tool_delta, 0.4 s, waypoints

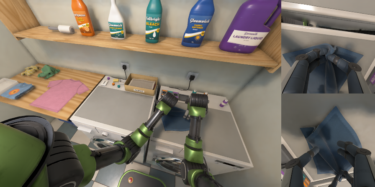R 332 633 397, 0 100 0, -49 0 -87, 46, tips 0 -32 146, 12 31 147, -12 31 147. L 180 671 440, 1 100 0, 23 0 97, 0, tips 0 6 141, 12 -9 144, -12 -9 144. Base. Camera 706, 0 73 69, 100 0 0

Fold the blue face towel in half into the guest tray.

R474504500500500493499t500499500i500500500m500500500 L536500500500501500500t500478486i500519490m500520490 B500500500
